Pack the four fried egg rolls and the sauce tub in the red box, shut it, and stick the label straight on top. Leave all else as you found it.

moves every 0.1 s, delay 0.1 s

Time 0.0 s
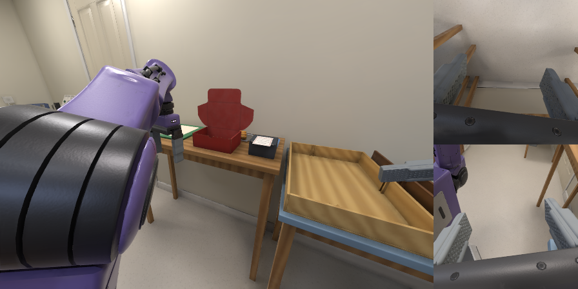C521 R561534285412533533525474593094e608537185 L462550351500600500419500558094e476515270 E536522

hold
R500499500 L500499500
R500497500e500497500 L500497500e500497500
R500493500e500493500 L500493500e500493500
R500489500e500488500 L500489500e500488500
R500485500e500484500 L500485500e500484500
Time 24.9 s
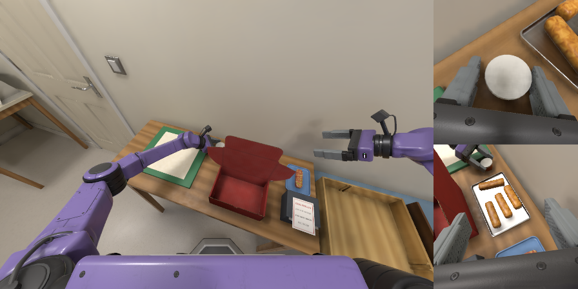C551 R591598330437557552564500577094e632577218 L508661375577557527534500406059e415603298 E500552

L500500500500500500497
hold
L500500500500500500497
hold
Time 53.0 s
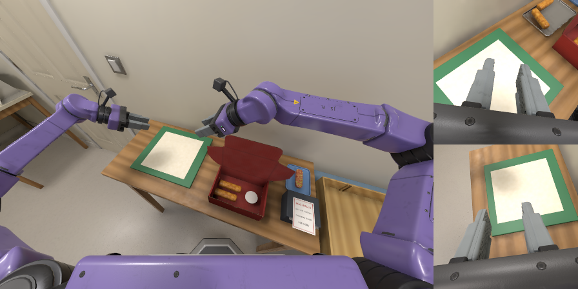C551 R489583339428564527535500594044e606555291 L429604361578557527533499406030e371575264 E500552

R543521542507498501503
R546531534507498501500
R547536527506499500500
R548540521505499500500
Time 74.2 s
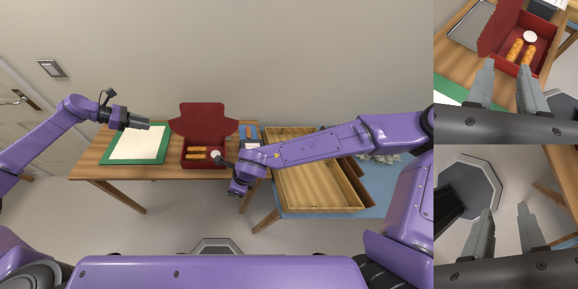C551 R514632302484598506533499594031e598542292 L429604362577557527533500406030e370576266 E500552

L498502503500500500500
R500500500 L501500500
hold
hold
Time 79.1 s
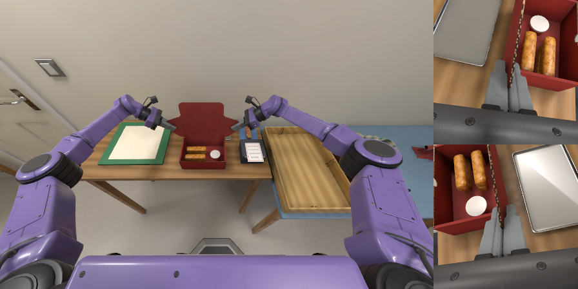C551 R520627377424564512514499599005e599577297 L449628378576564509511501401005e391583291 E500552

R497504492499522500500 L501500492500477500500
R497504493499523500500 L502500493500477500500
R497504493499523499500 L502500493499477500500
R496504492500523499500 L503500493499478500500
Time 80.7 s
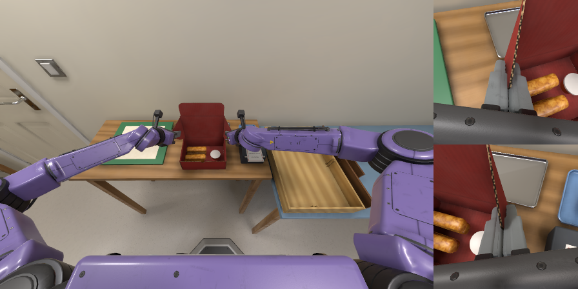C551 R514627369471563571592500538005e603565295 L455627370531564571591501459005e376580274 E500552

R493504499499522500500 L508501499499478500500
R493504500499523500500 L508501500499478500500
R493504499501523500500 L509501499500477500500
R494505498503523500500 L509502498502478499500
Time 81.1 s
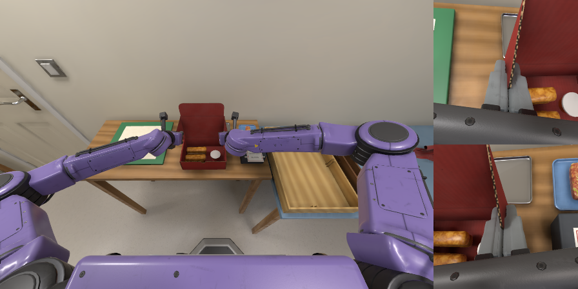C551 R511627368493563577600500509005e590563302 L457628369509563577599501488005e382583282 E500552

R496507496508518500500 L507504495508483499500
R498510492515510500500 L504507492514491499500
R500512490520504500500 L501510489519496499500
R501513488522501500500 L500511488521499500500
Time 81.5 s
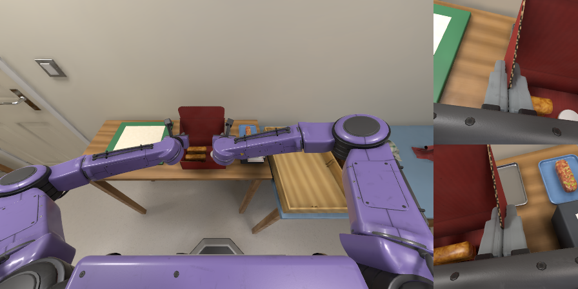C551 R509629366504553585600500494005e582563305 L459629367497553585600500503005e386585285 E500552

R502514489522501500500 L500512489521500500500
R502515490522501499500 L501512490522500500500
R502515491523501499500 L500513490522500500500
R501515492523501500500 L500513491522500500500e506524495
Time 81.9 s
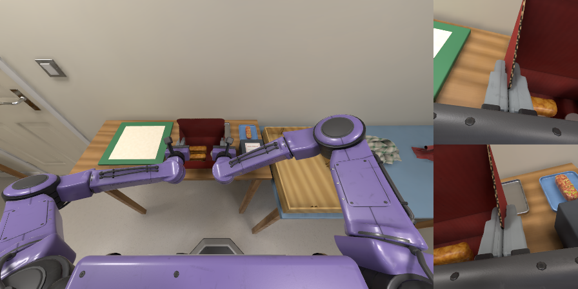C551 R509633362505529596600502495005e574565307 L459633363497528596600498504005e385591282 E500552

R501511494517501500500 L501510492516501500500
R501506496510501500500
L501502498503500499500
R502501499 L501500499500500499500
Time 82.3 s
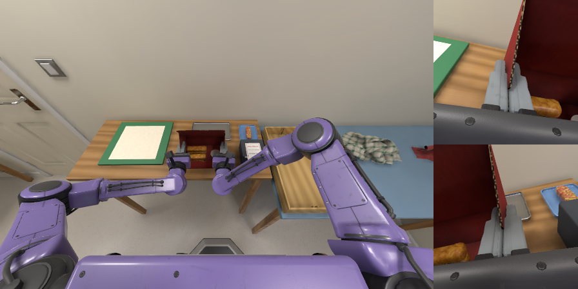C551 R509636360505511599600502495005e563568308 L459636361497510599600498503005e387598281 E500552

hold
R501500500500500500517
hold
hold
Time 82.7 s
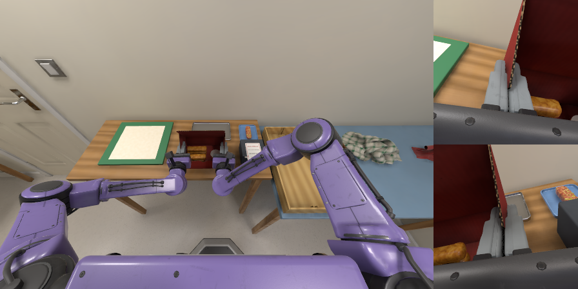C551 R509636360505510599600502495021e563568308 L459636361497510599600498503005e387598281 E500552

hold
R500500499
R500498486
R501497468500499500500
R505495456498497500500
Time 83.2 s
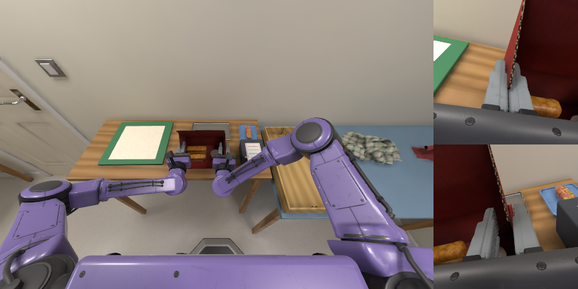C551 R509636358505510599600502495022e562568308 L459636361497510599600498503005e387598281 E500552

R511494456496494499500
R523494470494490498500
R534495486492485497500
R539494499490482497500
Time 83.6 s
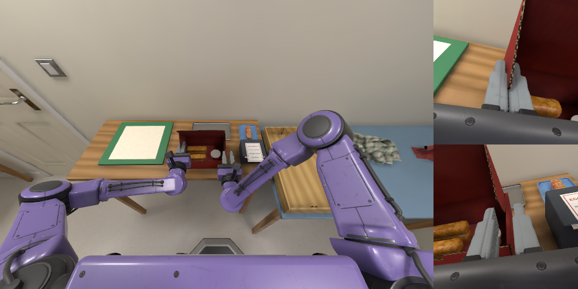C551 R514634345496515599600501504022e564562307 L459636361497510599600498503005e388598281 E500552

R537491504489480497503
R527486507489480496500
R516481510489480495500
R505476513490479494500e542462460
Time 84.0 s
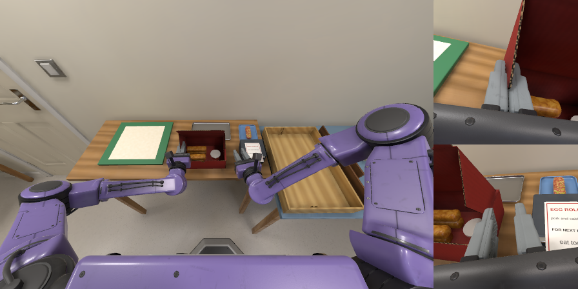C551 R526630346472529592596498530025e594549296 L459636361497510599600498503005e387598281 E500552

R499472516490479494505e531463461
R496470516491479493500e522466464
R496469517491479493500e517471467
R496469516491479493500
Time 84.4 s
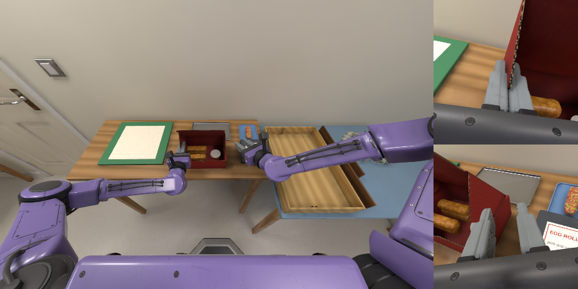C551 R525620352454541579585495552030e603537284 L459636361497510599600498503005e387598281 E500552

R496470516491479493505
R496470516491479493500
R496469516491478493503
R496470515491478492500
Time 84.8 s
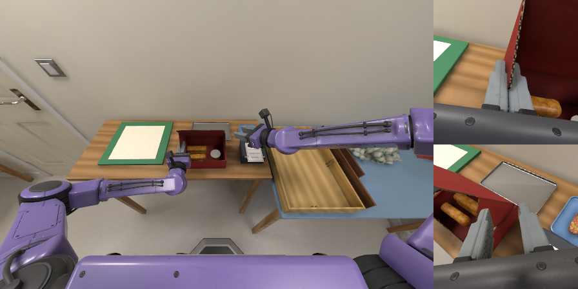C551 R524609358441553560569495572038e606532277 L459636361497510599600498503005e387598281 E500552

R494470515492478492504
R489473513493479492500
R483475512494478492506
R472480509496478491500
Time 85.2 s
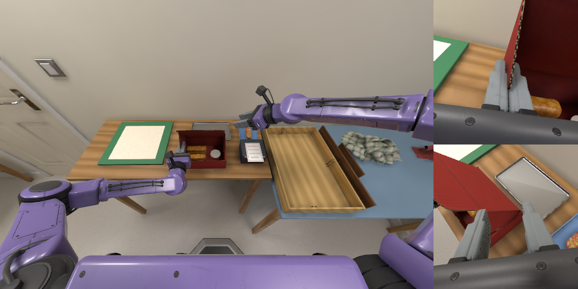C551 R521600363433564539548497588048e604533279 L459636361497510599600498503005e387598281 E500552

R461485507499478491507
R449491504502478491500e461503530
R440495502504479492507e456505530
R437498499505479492500e452506528
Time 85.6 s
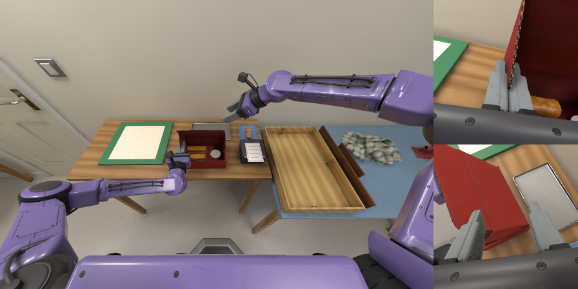C551 R508596365433571523526494596062e595533287 L459636361497510599600498503005e387598281 E500552

R437501496506480492500e450506524
R451509487504485494500
R471519476502491497500
R489529471499497499500
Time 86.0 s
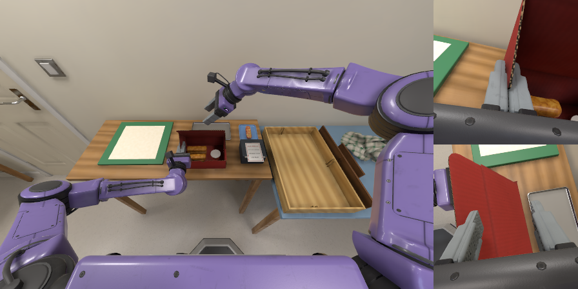C551 R488598362436576511502487599062e578535296 L459636361497510599600498503005e388598281 E500552

R499535473498499500500
R501540483
R501544494498500500485
R501542504497500500500
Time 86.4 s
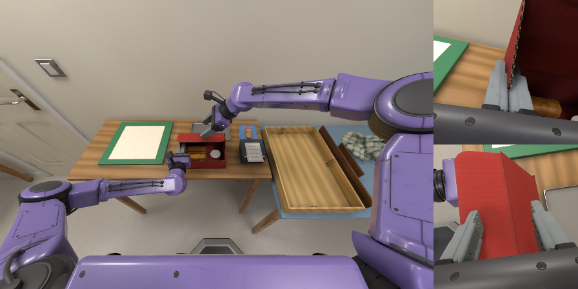C551 R486609355435576510502489599061e579536296 L459636361497510599600498503005e387598281 E500552

R501537511495500500500
R501526510495500500500e495523512
R501515507e498515507
Re499506503
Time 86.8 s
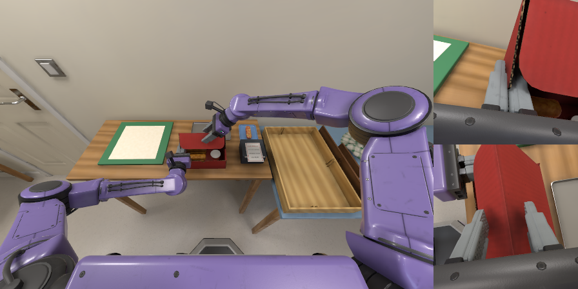C551 R487620357435576505502495600047e577544301 L459636361497510599600498503005e387598281 E500552

hold
R500501500
L500500500500500500517
hold
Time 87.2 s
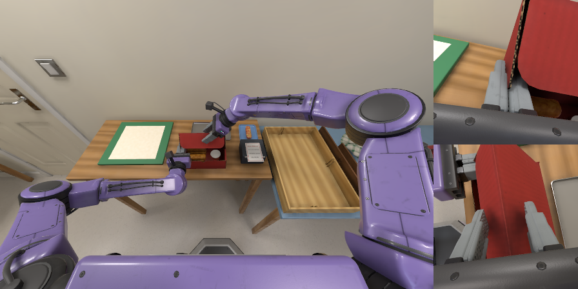C551 R487621358435576505502495600047e577545301 L459636361497510599600498503008e387598281 E500552

hold
L500499487500501500500
L500497469499502500500
L497496458498504500500
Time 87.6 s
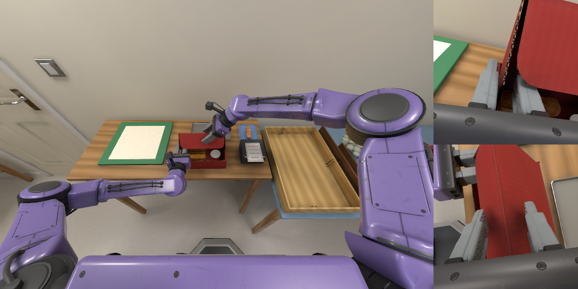C551 R487621358435576505502495600047e577545301 L459636358498510599600498502022e387598281 E500552

L491496458497506500500
L481496472495510501500
L472497488493514502500
L465498501491518503500
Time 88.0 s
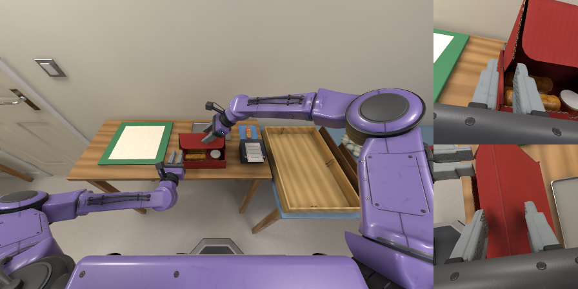C551 R487621358435576505502495600047e577545301 L454634346509516598600499491022e376591269 E500552

L463499505490519503500
R500504497505500499500 L471500503492515502500
R499509493511500499500 L483500501495509501500
R499514488517500499500
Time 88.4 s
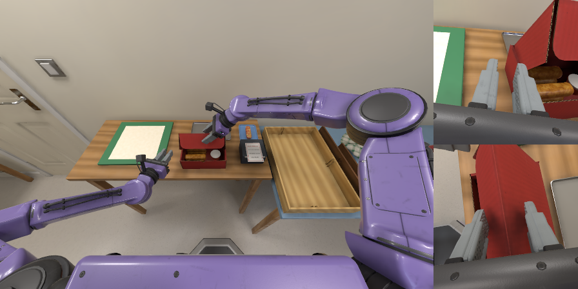C551 R487622357436576507502492600047e577545301 L444634347525525594597500475022e369582256 E500552

R500517486519500499500
R500518487519499499500
R500518487519499499500
R500519489519500500500
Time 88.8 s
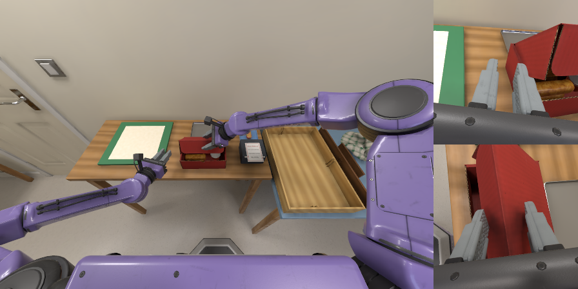C551 R486627353436573524501470595047e577540299 L443634347526526593596500473022e368581253 E500552

R500519489520500500500
R500520491520500500500
R500519492519500500503e465491499
R500515493510500500500
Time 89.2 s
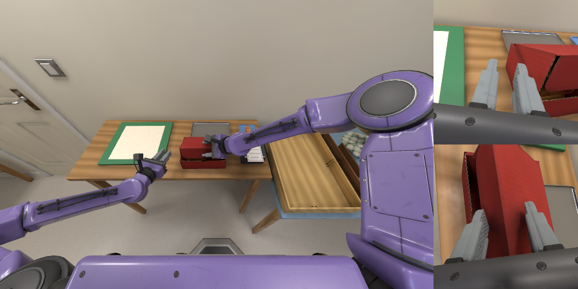C551 R486635349436565542501446584051e568535298 L443634347526526593596500473022e368581253 E500552

R500507495497500500503
R500502496486500500500
R500499497480500500512
R501503494480500500500
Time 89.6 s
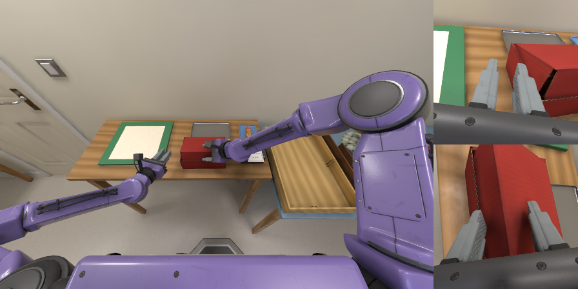C551 R486637347436567538501451587066e568536298 L443634347526526593596500473022e368581253 E500552

R501507491481500500504
R500514489484500500500
R500519490487500500500
R500520493492500500500
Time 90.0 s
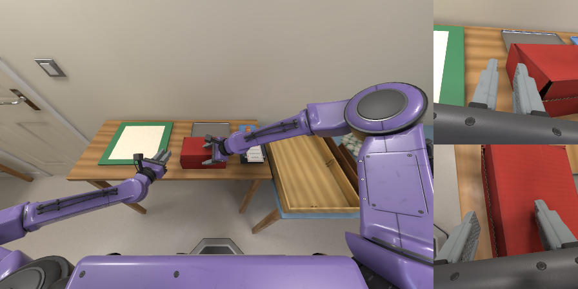C551 R486639344436574523501470596070e575542300 L443634347526526593596500473022e368581253 E500552

R501519496
R500514498
hold
R500492499
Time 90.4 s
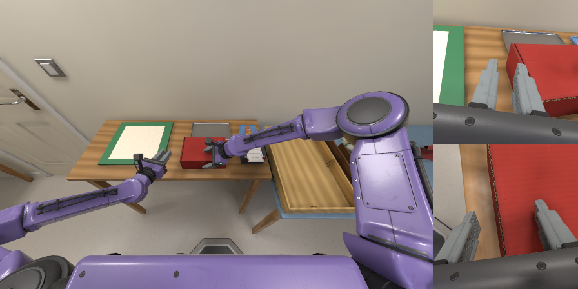C551 R486645343436575520501475597070e576547302 L443634347526526593596500473022e368581253 E500552

R500475500
R500461500
R500456500
R499465500
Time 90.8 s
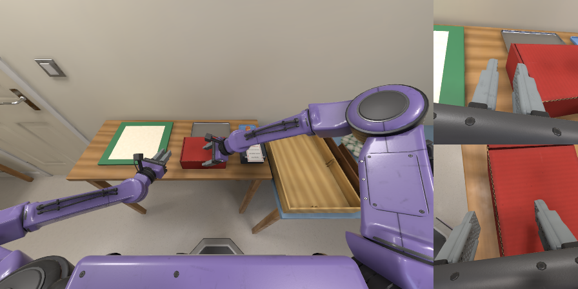C551 R486637343436575520501475597070e576543300 L443634347526526593596500473022e368581253 E500552

R499480500
hold
hold
hold
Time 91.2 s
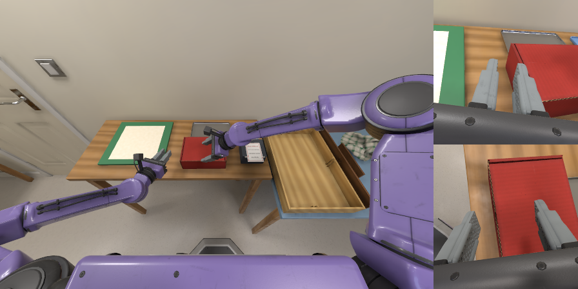C551 R486630343436575520501475597070e577537297 L443634347526526593596500473022e368581253 E500552

R510483503499500501500 L518494501503503505500
R522468507498501503500e532495487 L537489502506506510500
R539463513497504505500e549499481 L553489501508508516500e514515537
R552471516496507506500e555508479 L557493500509507518500
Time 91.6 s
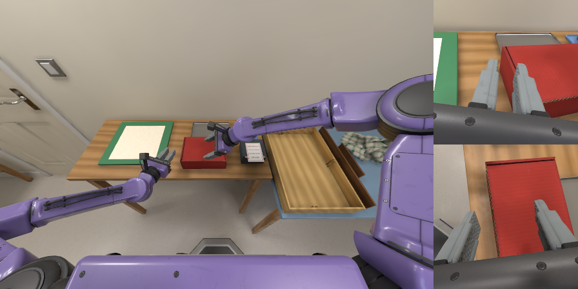C551 R493622345435573519503477597070e586536294 L453632348529523593594511468022e371583260 E500552

R560479520496510507500 L557498497508507519500
R562483521496513508500 L554499495508506519500
R562485522495515509500 L551500492507506520500
R562486523495516509500 L549501491507506520500
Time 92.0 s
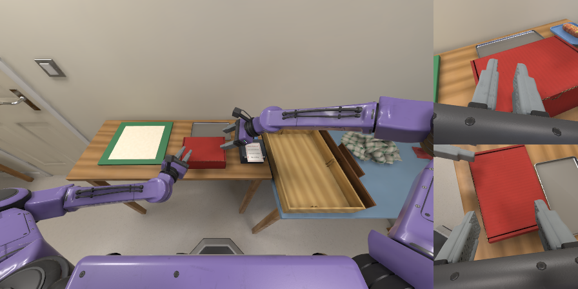C551 R513615352431568526519483597070e604540285 L472631346531521593586535463022e379589275 E500552

R562487526495517510500 L548501490507505521500
R562487528496518511500 L549501490507505521503
R561487530496518511500e529520476 L548502490507504521500e541514534
R560486530496517510500e523517479 L548503490506504521500
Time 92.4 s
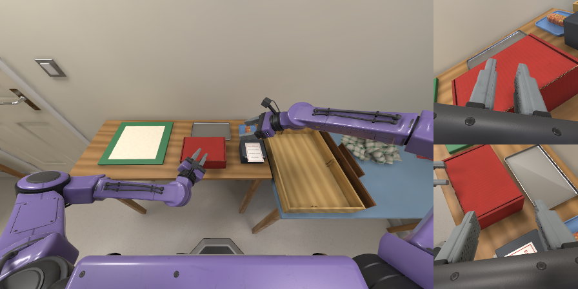C551 R534610361430561537540492591070e616546275 L489631343532521593572559462025e392593288 E500552

R557484530496516508500e516511484 L547504489506504520500
R552483527496515505500e509503488 L547504489507504520500
R535487519497510503500e505501493 L547504489507504520500
L548505488507504521500
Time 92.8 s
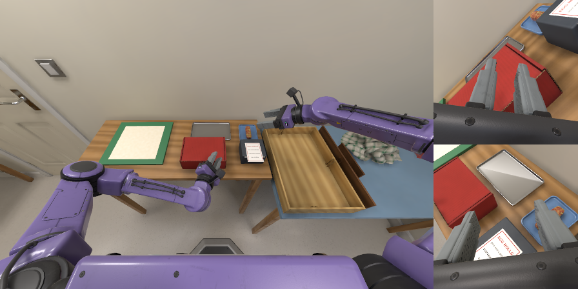C551 R551605370432557546555499584070e620549271 L503633339531521593556575465025e404596296 E500552

R504498503 L549506488507504521500
L549507488507504521500
L550509487507504520500
L551511485506505520500e556506505
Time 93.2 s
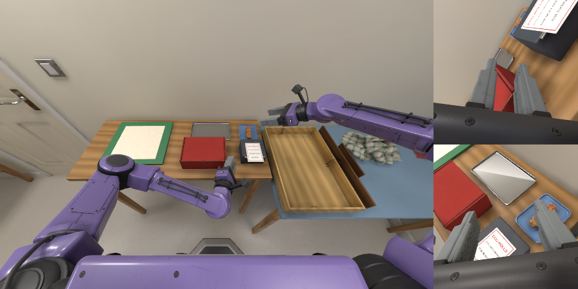C551 R554605371432557547557500582070e621549271 L520635335530520593533589470025e423598302 E500552

L553514484506507520500e554507500
L554517485506508519500e552509495
L550517493506508516500
L542516502504506512500
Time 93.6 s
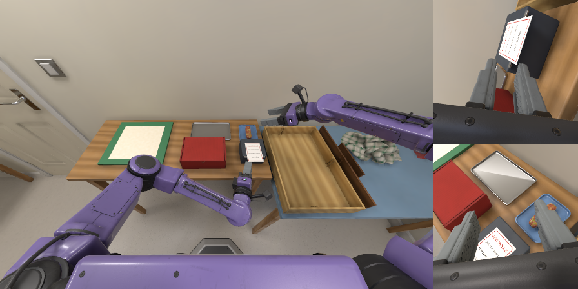C551 R554604371433557547557500582070e620549271 L538640330532520593509597476025e443600303 E500552

L526511505502504507500
L512506504
L503502501
hold
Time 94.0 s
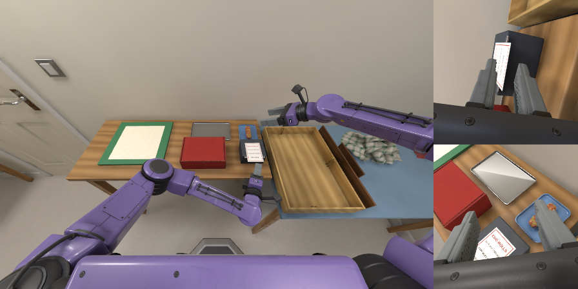C551 R554605371432557547557500582070e620549271 L547644331534520592500598479025e453602301 E500552

hold
L499502507
L500503515
L499505521
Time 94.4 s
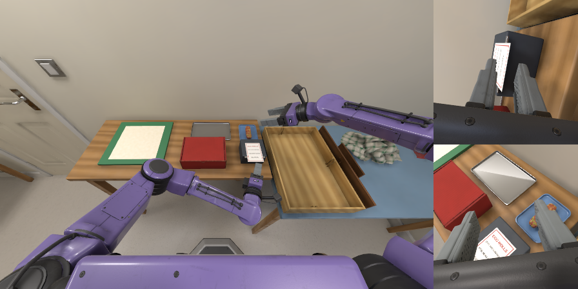C551 R554604371432557547557500582070e620549271 L547644333535520592500598479025e452602301 E500552

L500505521
L500505521
L500504519
L500503514
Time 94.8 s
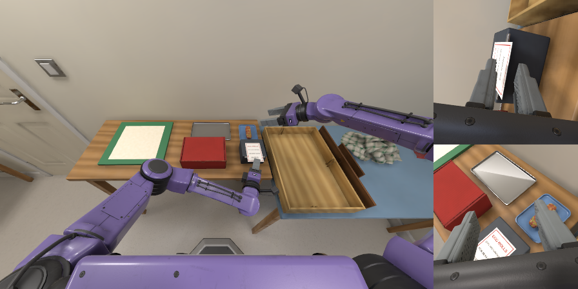C551 R554605371433557547557500582070e621549271 L548646341534520592500598479025e452603301 E500552

hold
hold
L499500500500501500475
hold
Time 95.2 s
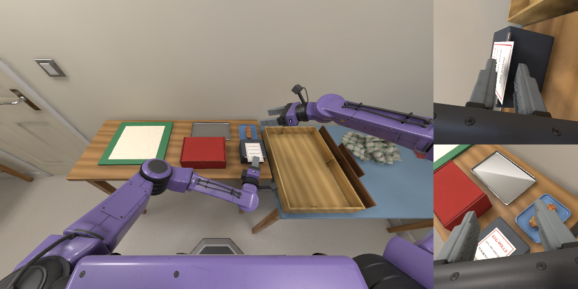C551 R554604371432557547557500582070e621549271 L548646343535520592500598479020e452603301 E500552

hold
L500503499
L500505499
hold
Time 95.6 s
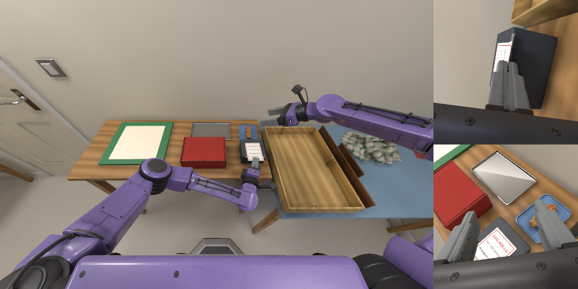C551 R554605371433557547557500582070e621549271 L548645343535518592500598481000e451602301 E500552

hold
hold
L500498495497499500500e498502500
L500491492496499500500
L501480489496499500500
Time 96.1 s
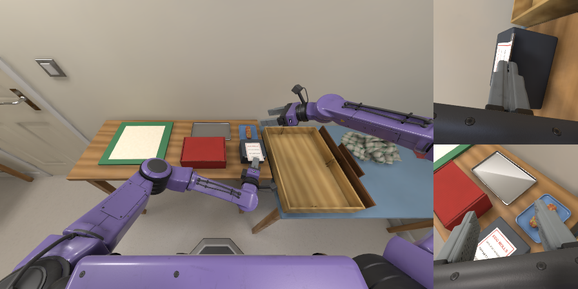C551 R554604371432557547557500582070e621549270 L548645343535519592500598480000e451602301 E500552

L499469488497499500500
L492464493
L484465499
L469475505e470485508
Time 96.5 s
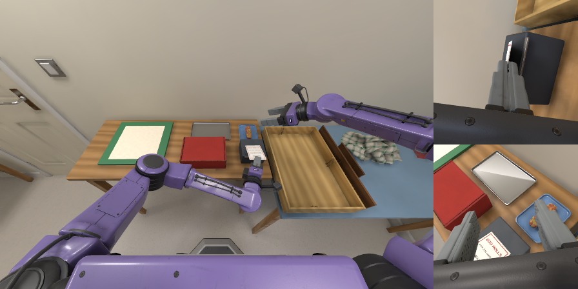C551 R554604371432557547557500582070e621549271 L546634340535522591500597477000e448596305 E500552

L456485509e456488506
L445494511e448490503
L442497511e445490499
L441499511501499500500e444490495
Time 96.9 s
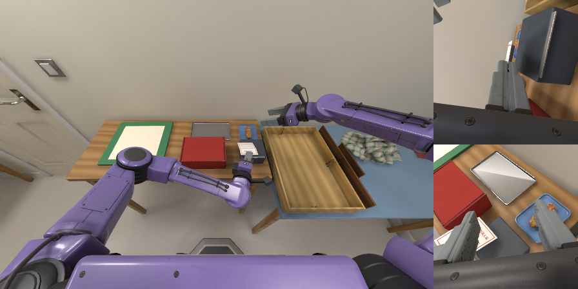C551 R554604371432557547557500582070e621549270 L532629342535522591500597477000e431592306 E500552

L442499511e444490491
L442500511e445490487
L442499512e445489483
L442500512e446488479
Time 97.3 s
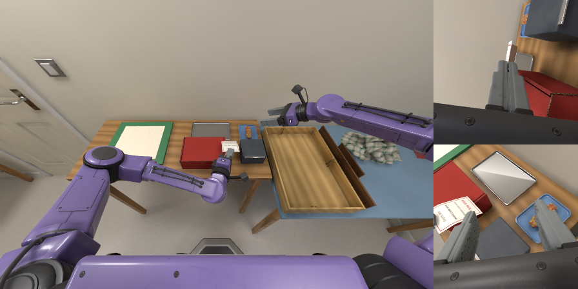C551 R554605371432557547557500582070e620549270 L512629346534522591500597477000e411589302 E500552

L442500511e447487475
L442499511e448488470
L445499510
L462500507
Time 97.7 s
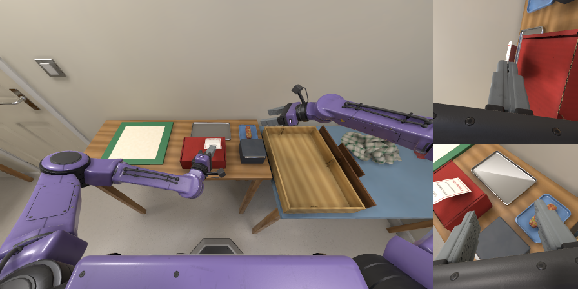C551 R554604371432557547557500582070e621549271 L494629349534521592500597477000e398585295 E500552

L480500503
hold
hold
L501500501
